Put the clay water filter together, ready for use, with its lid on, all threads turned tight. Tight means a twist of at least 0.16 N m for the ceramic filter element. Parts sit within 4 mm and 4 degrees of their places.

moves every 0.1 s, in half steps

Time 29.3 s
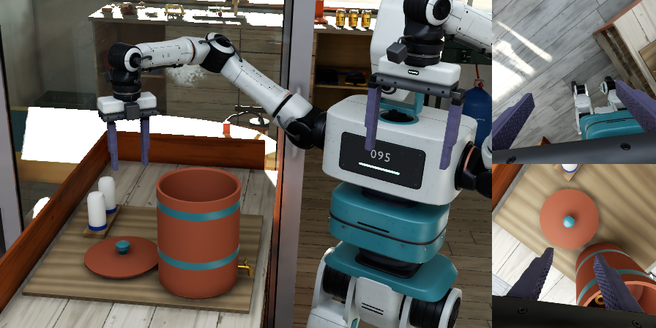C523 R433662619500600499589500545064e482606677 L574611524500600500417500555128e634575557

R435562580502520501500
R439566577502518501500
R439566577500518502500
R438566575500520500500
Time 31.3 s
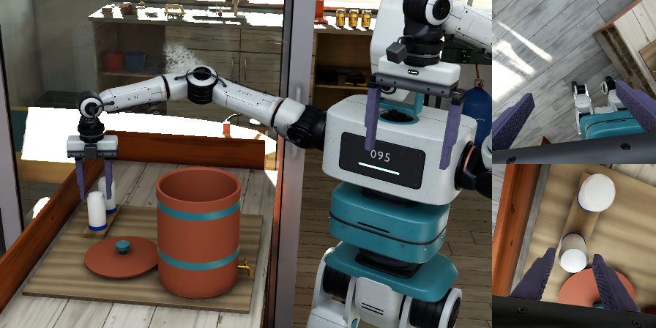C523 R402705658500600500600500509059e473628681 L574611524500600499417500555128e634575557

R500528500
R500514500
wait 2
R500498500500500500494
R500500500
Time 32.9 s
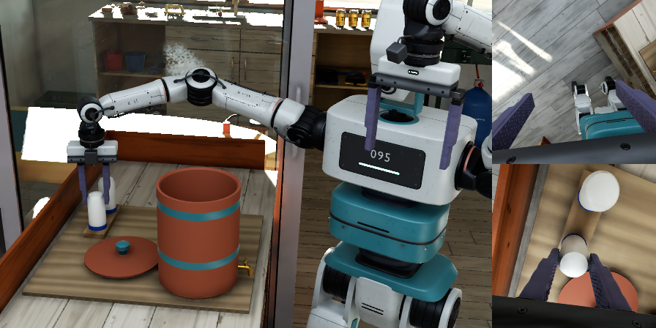C523 R402707658500600500600500509047e473629680 L574611524500600499417500555128e634575557

R502452500500498500500
R509424494500486500500
R519404487500472500500
R536398479500456500500e518472522
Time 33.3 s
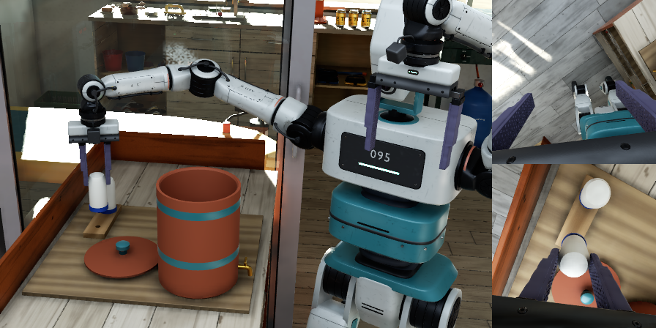C523 R405690656500600500597500525047e475624682 L574611524500600500417500555128e634575557

R552400471500444500500
R564406466500440500500
R570410460500440498500
R572412459501438498500
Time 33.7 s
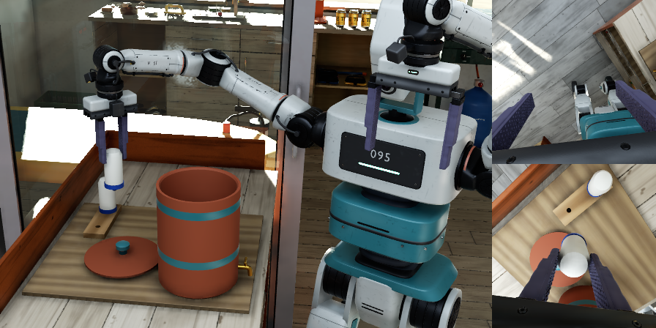C523 R419669648499600500576501565047e480618688 L574611524500600499417500555128e634575557

R572412457501438498500e525454502
R572412457500440498500e535432493
R572412457500440498500e544422487
R573416455500438498500e542432486
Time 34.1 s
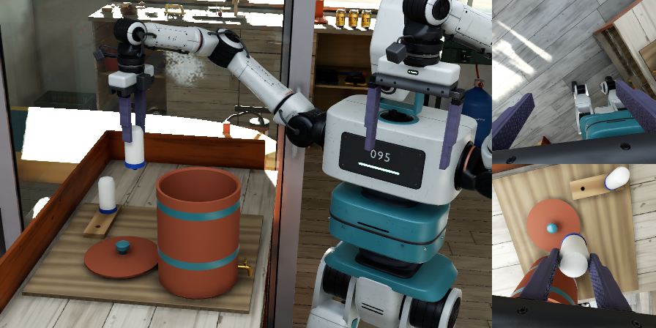C523 R433652640499600500543500590047e488604688 L574611524500600499417500555128e634575557

R579424452500438498500e541438484
R584440448500440498500e536454489
R590456447500440498500e526474496
R595478443500440498500e516486500
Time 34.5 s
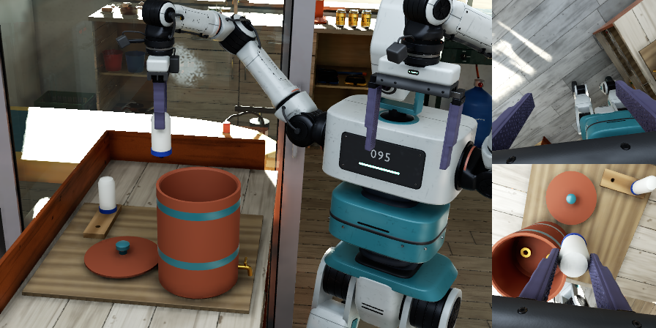C523 R452638629499600500497500600047e496594685 L574611524500600499417500555128e634575557

R597496443500440498500e510492500
R590502447500438498500
R577502454498440499500
R559502463498452499500
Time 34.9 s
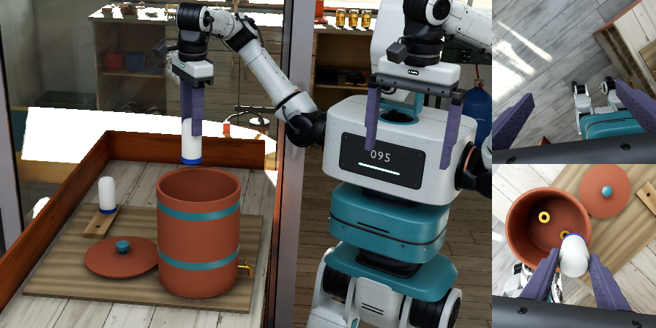C523 R473638617499600500448499585047e497593685 L574611524500600499417500555128e634575557

R543502473500464498500
R523502484500480498500
hold
hold
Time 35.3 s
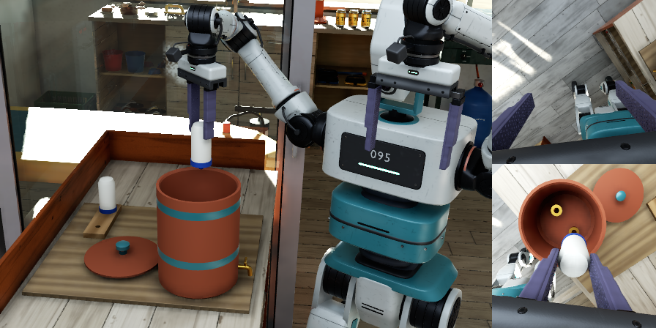C523 R477638614500600500437500578047e496592683 L574611524500600499417500555128e634575557

hold
R502530500
R502562501
R499584502
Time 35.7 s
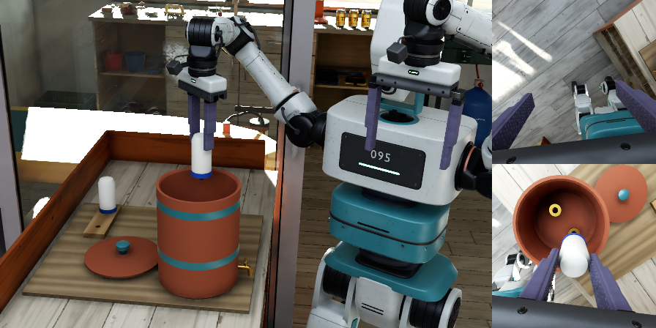C523 R477645614499600500438500578047e494595685 L574611524500600500417500555128e634575557

R498594500e477534516
R500594500e480530511
R502584501
R502564501
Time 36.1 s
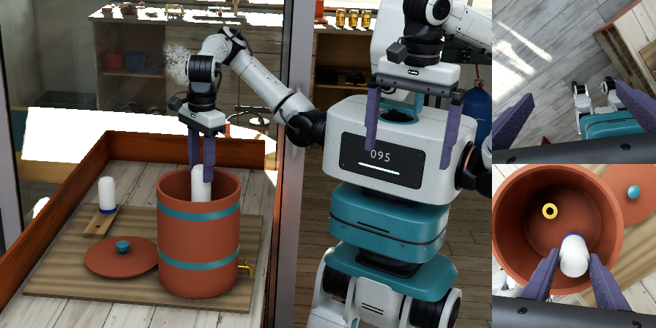C523 R477668615500600500438500578047e490603689 L574611524500600499417500555128e634575557

R500544500
R500526500
R502516500
R500512500
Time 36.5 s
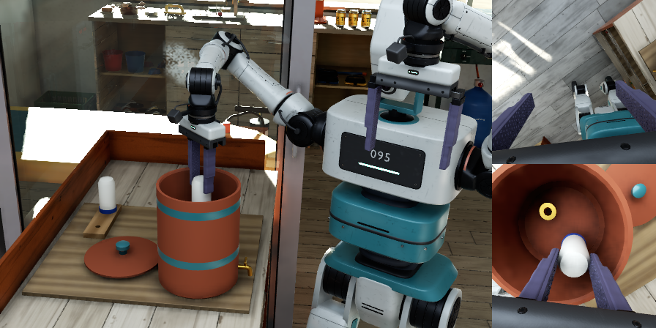C523 R477673614500600500438500578047e488606689 L574611524500600499417500555128e634575557

R500510500
hold
R500506500
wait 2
R500502500502516500507
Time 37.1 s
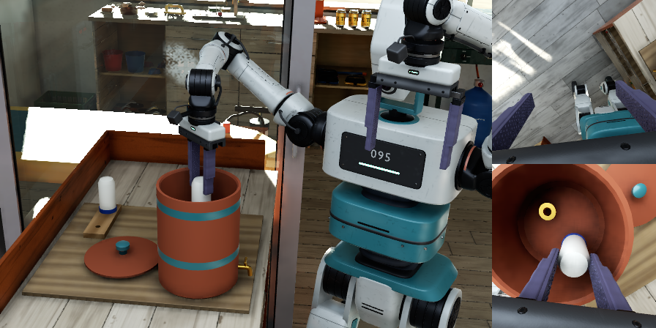C523 R477674614500600500439500579047e487607689 L574611524500600499417500555128e634575557

R500500500502534500500
R500500500500552500500
R500500500500568500500
R500500500500586500500e527460491
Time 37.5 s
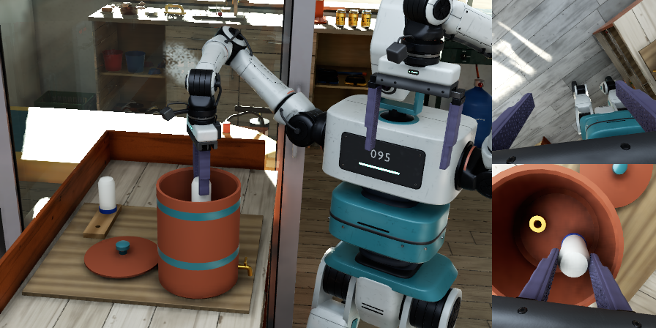C523 R477674614500600500472500596047e490603689 L574611524500600499417500555128e634575557

R500500500502600500500
R500500500502606500500
R500500500500608500500e524472490
R500500500502608500500e511488495
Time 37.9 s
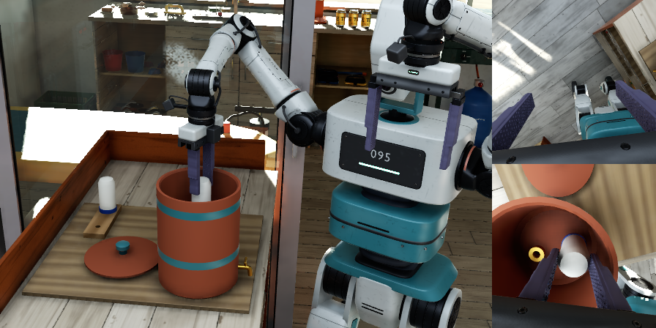C523 R477674614500600500558500582047e496594686 L574611524500600499417500555128e634575557

R500500500502606500500e498502499
R500500502502606500500e498500500
R500500502502608500500e503494497
R500500502502608500500e501496498
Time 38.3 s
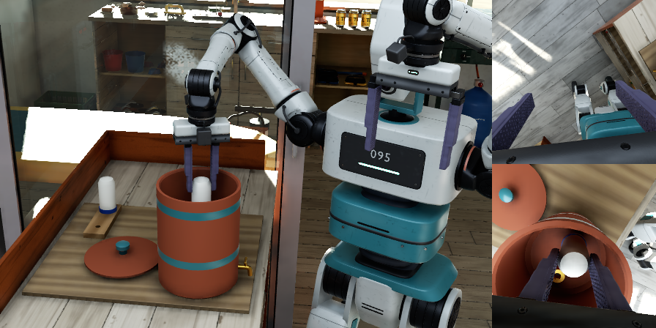C523 R477674614500600500599500513047e497594686 L574611524500600499417500555128e634575557

R500500500502606500500e500498498
R500500500502606500500e496504501
R500500500500608500500e500500500
R500500502500608500500e504494499
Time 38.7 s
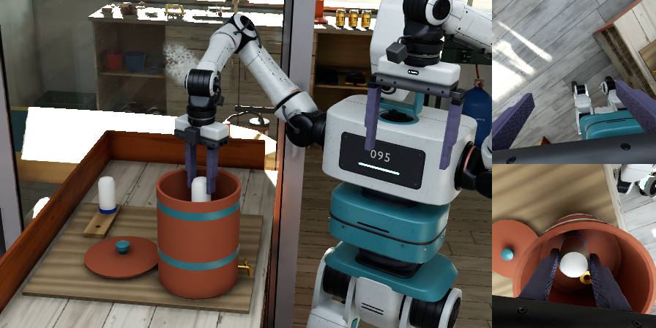C523 R477674614500600500577500436047e497594686 L574611524500600499417500555128e634575557

R500500500500608500500e502498500
R500500500502606500500e496506501
R500500500502606500500e496504501
R500500500502608500500e502496500
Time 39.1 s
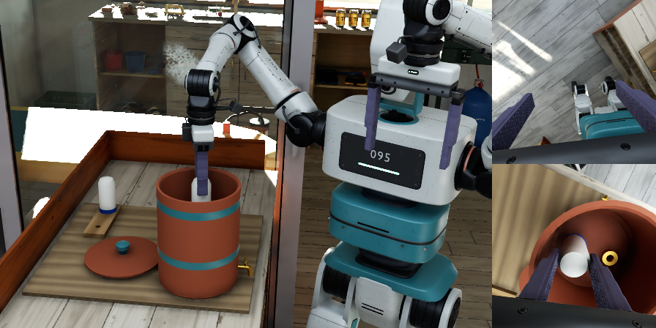C523 R477674614500600500515500401047e496594686 L574611524500600499417500555128e634575557

R500500500502608500500e502496500
R500500500502608500500e500498500
R500500500502604500500e498502499
R500500500502584500500e503496497
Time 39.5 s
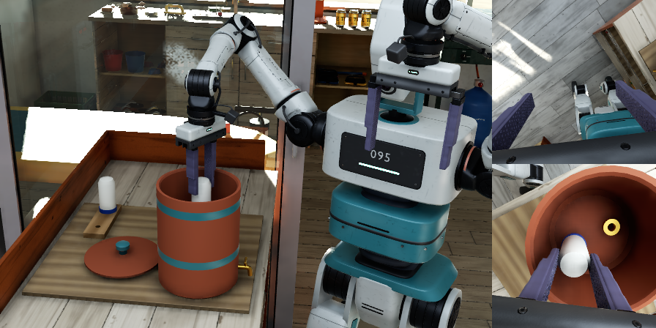C523 R477674614500600499432500426047e497594686 L574611524500600499417500555128e634575557

R500500500502560500510e503494495
R500500500502534500509
R500500500502510500500
R500502502502486500500
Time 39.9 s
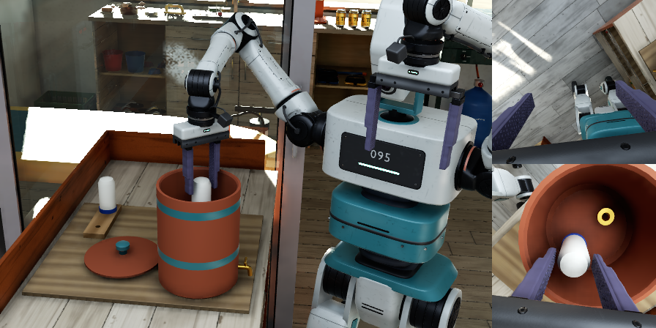C523 R477674614500600500419500441057e497593685 L574611524500600499417500555128e634575557

R500500500500464500500
R500500500500434500500
R500500500500408500500
R500500500500396500500
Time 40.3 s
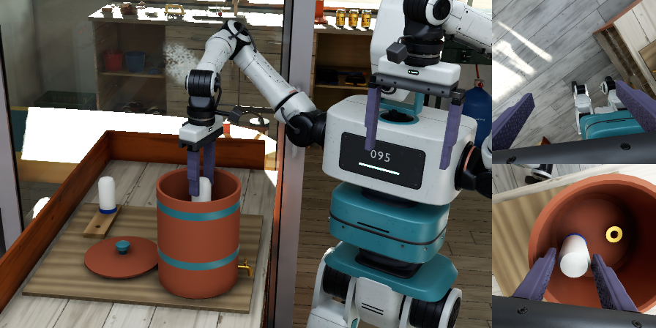C523 R477674614500600500463500407056e493599687 L574611524500600499417500555128e634575557

R500500500500394500500
R500500500500396500500
R500502500500396500500
R500502500500396498500e472544503
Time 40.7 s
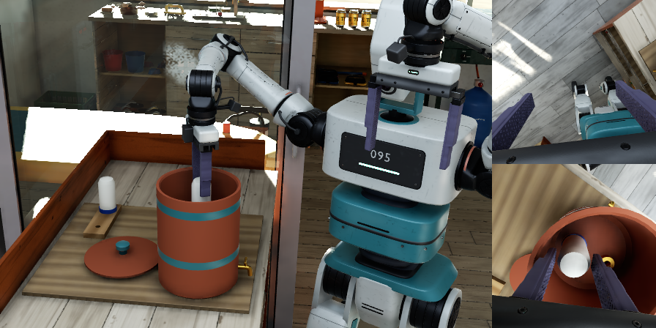C523 R477674614500600500542500409056e487608689 L574611524500600499417500555128e634575557

R500500500500396498500
R500500500500396500500
R500500500500396500500
R500500500500394500500
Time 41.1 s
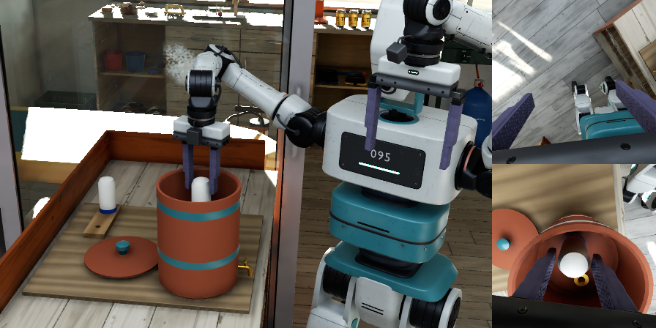C523 R477674614500600500595500468056e482615689 L574611524500600499417500555128e634575557

R500500500500394500500
R500500500500396500500
R500500500500396498500
R500500500500396498500
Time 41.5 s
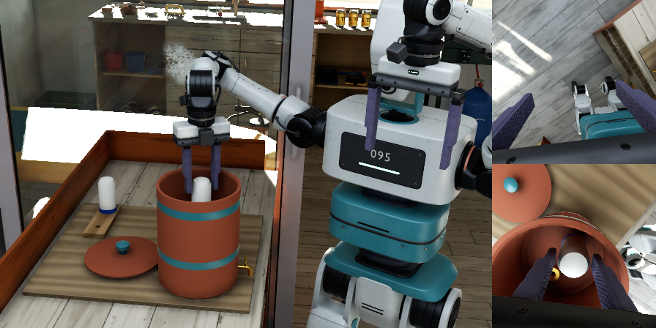C523 R477674615500600500589500546056e480619689 L574611524500600499417500555128e634575557

R500500500500396500500
R500500500500396500500
R500500500500394500500
R500500500500394500500
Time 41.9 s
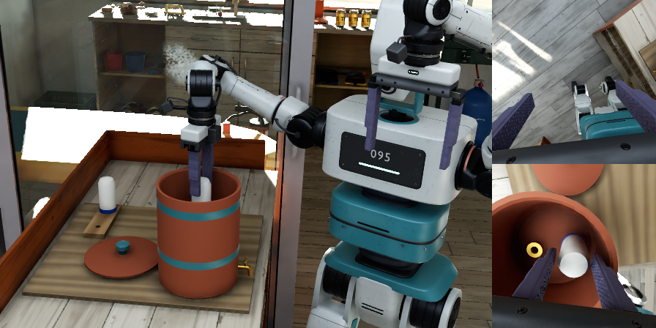C523 R477674614500600500527500596056e479622688 L574611524500600499417500555128e634575557

R502500500500396500500
R500500500500396500500e493516498
R500500500500400500497
R500500500500426500500
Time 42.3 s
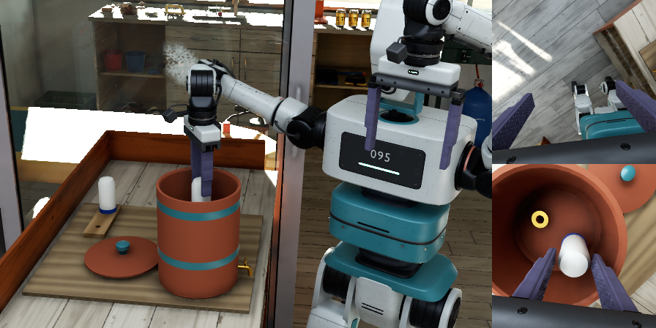C523 R477674614500600500454500589056e477625688 L574611524500600499417500555128e634575557

R500500500500458500500
R500500500500480500500
R500500500500494500497
hold
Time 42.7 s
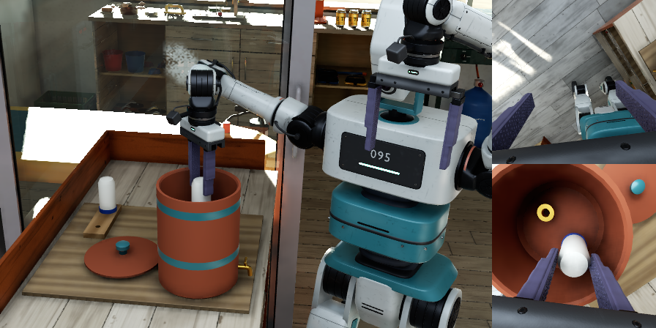C523 R477674614500600500442500581050e477625688 L574611524500600499417500555128e634575557

R500500500500502500497
hold
R500500500500500500497
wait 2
R500500500500534500500
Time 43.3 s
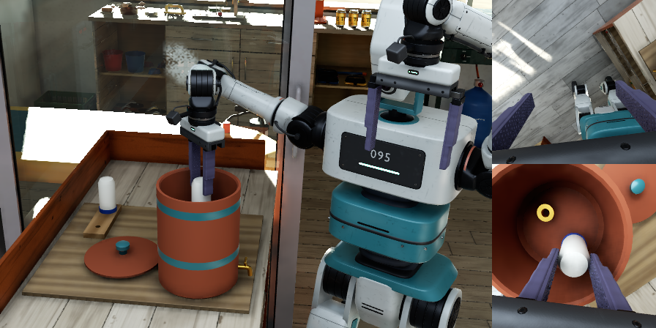C523 R477674614500600500445500584047e477625688 L574611524500600499417500555128e634575557

R500500500500568500500
R500500500500588500500
R500500500500602500500
R500500500500608500500e502494500
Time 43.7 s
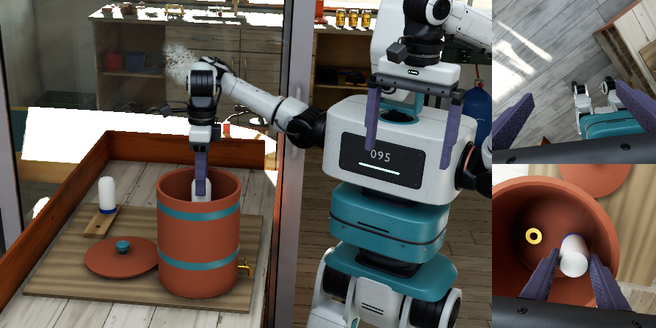C523 R477674614500600500513500599047e478623688 L574611524500600499417500555128e634575557

R500500500500608500500
R500500500500608500500
R500500500500608500500
R500500500500608500500
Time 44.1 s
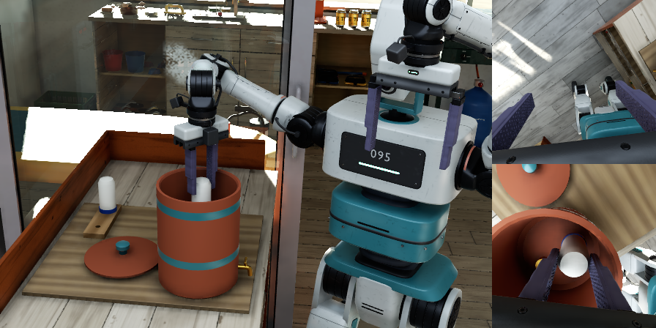C523 R477674614500600500582500557047e479621688 L574611524500600499417500555128e634575557

R500500500500608500500
R500500502502608500500
R500500502502608500500e506486500
R500500502500608500500
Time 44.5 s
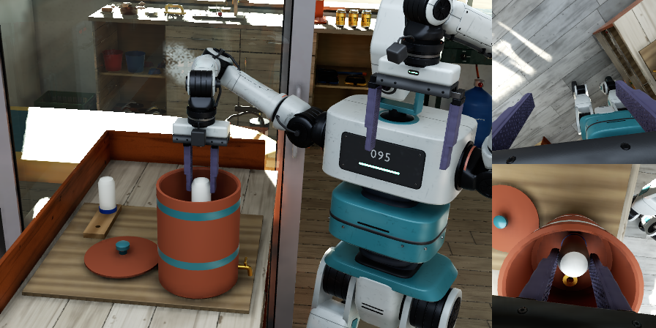C523 R477674614500600500599500488047e481617689 L574611524500600499417500555128e634575557

R500500502500608500500
R500500502500608500500
R500500502502608500500
R500500502502608500500
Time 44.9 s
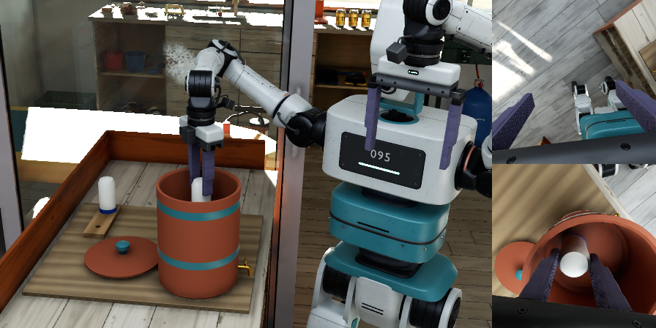C523 R477675614500600500549500413047e484612689 L574611524500600499417500555128e634575557

R500500502500608500500
R500500500500608502500
R500500500502608501500
R500500500502608500500
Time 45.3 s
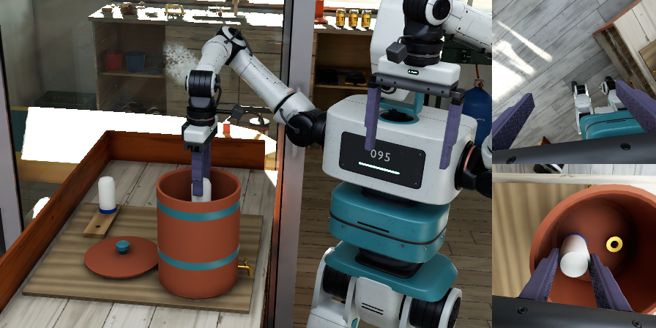C523 R477675614500600500468500405047e490603688 L574611524500600499417500555128e634575557

R502500500500606500500e529462491
R500500500500596500500
R500500500502578500509
R500500500502544500500
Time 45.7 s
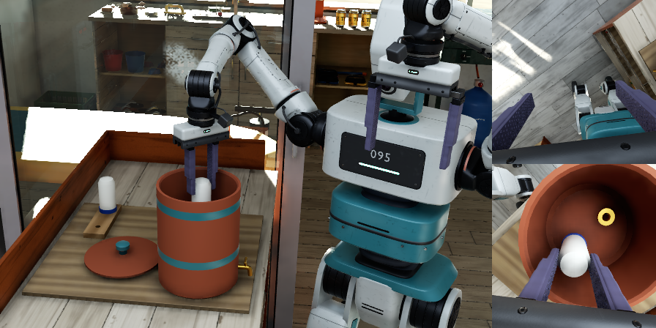C523 R477675614500600500417500445047e496595686 L574611524500600499417500555128e634575557

hold
R500500500500486500500
R500500500500464500500
R500500500500434500500
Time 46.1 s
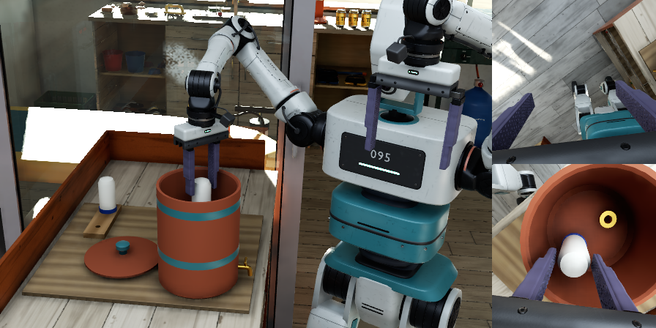C523 R477675614500600500428500431056e495595687 L574611524500600499417500555128e634575557

R500500500500408500500
R500500500500398500500
R500500500500396500500
R500500500500394500500
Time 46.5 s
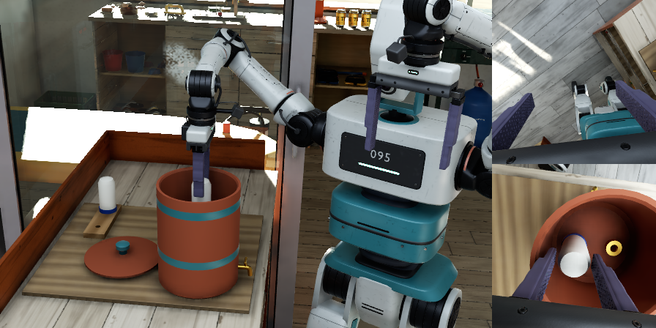C523 R477675614500600500498500400056e489604689 L574611524500600499417500555128e634575557

R500500500500394500500
R500500500500396500500
R500500500500396500500
R500500500500396500500
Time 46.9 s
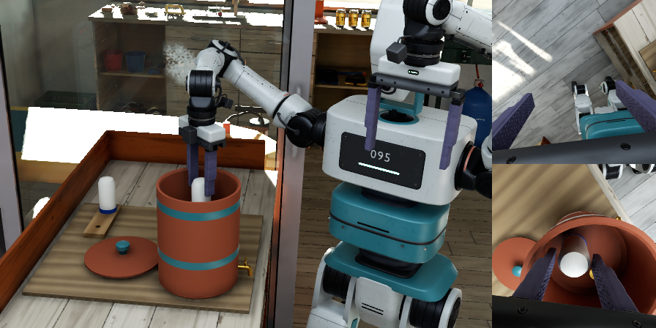C523 R477674615500600500571500430056e484612689 L574611524500600499417500555128e634575557

R500502500500396500500
R500500500500396500500
R500500500500396500500
R500500500500396500500e486524495
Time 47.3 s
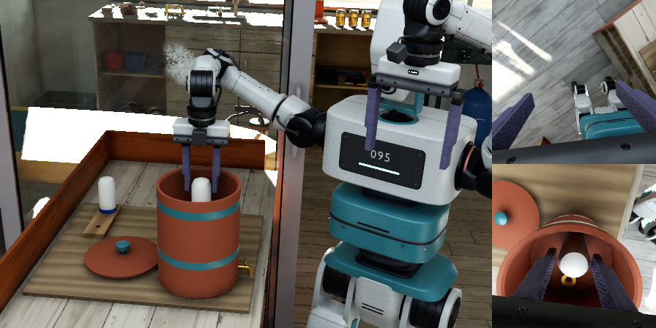C523 R477674614499600500600501502056e481618689 L574611524500600499417500555128e634575557

R502500500501394498500
R500502500502394500500
R500500500500396500500
R500500500500396498500
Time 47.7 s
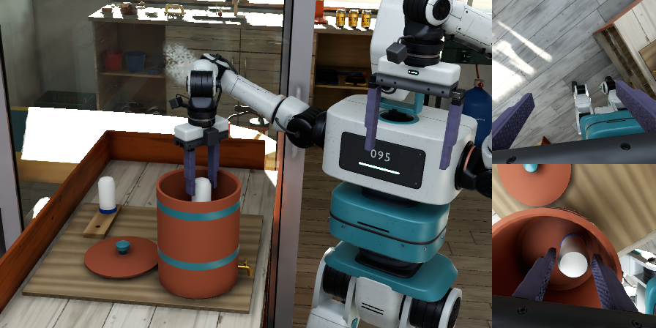C523 R477675614500600500574500567056e479621688 L574611524500600499417500555128e634575557

R500500500500396498500
R500500500500396500500
R500500500500396500500
R500500500500394500500
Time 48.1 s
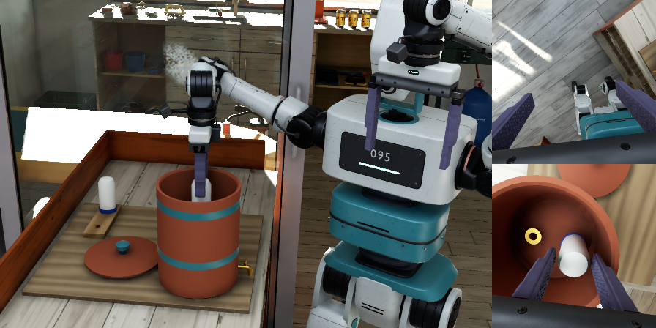C523 R477675615500600500493500600056e478623688 L574611524500600499417500555128e634575557

R500500500500400500497
R500500500500426500500
R500500500500456500500
R500500500500480500500
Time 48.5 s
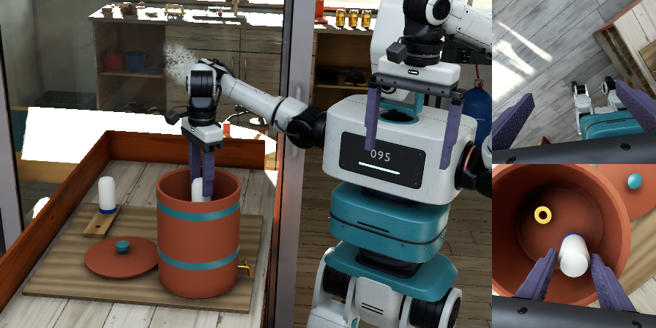C523 R477675614500600500447500585053e478624688 L574611524500600499417500555128e634575557

R500500500500496500497
hold
R500500500500500500497
hold
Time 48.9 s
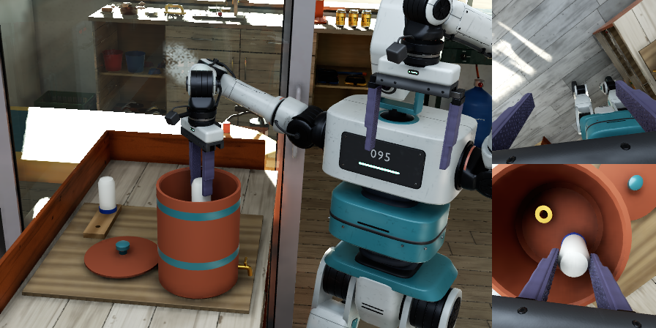C523 R477675614500600500446500584047e478624688 L574611524500600499417500555128e634575557

R500500500500500500497
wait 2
R500500500500534500500e498506499
R500500500500570500500
R500500500500590500500
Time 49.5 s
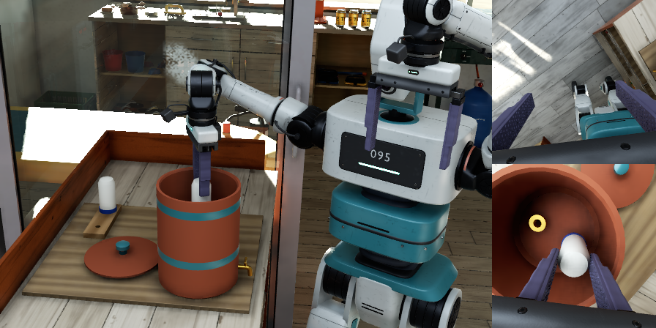C523 R477675614500600500470500595047e477625687 L574611524500600499417500555128e634575557

R500500500500602500500
R500500500500606500500
R500500500500608500500
R500500500500608500500
